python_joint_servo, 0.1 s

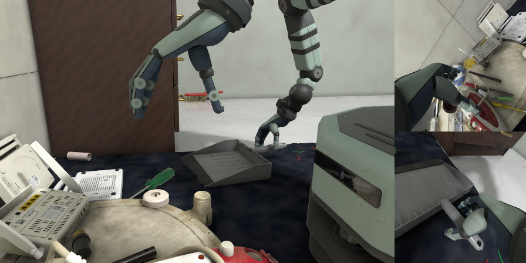R joints 103 79 -37 95 -51 18 -16, 155 -546 54, 23 37 -90, 48 -85 -23, 56, tips 13 6 104, 18 74 105, 4 74 105, -10 75 102. L joints 123 -6 60 106 62 12 20, 466 -39 297, 0 0 -100, -100 0 0, 81, tips 13 10 103, 18 -89 104, 3 -89 105, -11 -90 102. Torso joints 79. Camera 487 325 368, -11 -95 -27, -99 12 -1
right.servo_j([1.797, 1.385, -0.638, 1.657, -0.889, 0.317, -0.281])
right.gripper.move(0.056)
right.move_thumb(0.013, 0.006, 0.104)
right.move_index(0.018, 0.074, 0.105)
right.move_middle(0.004, 0.074, 0.105)
right.move_ring(-0.010, 0.075, 0.102)
left.servo_j([2.149, -0.108, 1.046, 1.850, 1.087, 0.202, 0.355])
left.gripper.move(0.081)
left.move_thumb(0.013, 0.010, 0.103)
left.move_index(0.018, -0.089, 0.104)
left.move_middle(0.003, -0.089, 0.105)
left.move_ring(-0.011, -0.090, 0.102)
torso.move(0.079)

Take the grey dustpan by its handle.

right.servo_j([1.799, 1.462, -0.529, 1.644, -0.790, 0.297, -0.343])
right.gripper.move(0.054)
right.move_index(0.018, 0.073, 0.105)
right.move_ring(-0.010, 0.073, 0.102)
